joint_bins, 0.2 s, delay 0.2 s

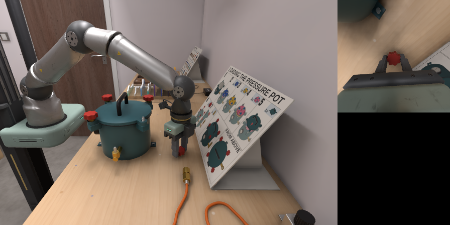R joints 23 52 3 66 -2 62 22, 656 -237 19, 0 0 -100, 67 74 0, 36. Torso joints 480. Base. Camera 619 -741 396, 0 91 -42, 100 1 1

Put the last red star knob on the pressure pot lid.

129 122 130 126 126 135 118 0 128 128 128 128
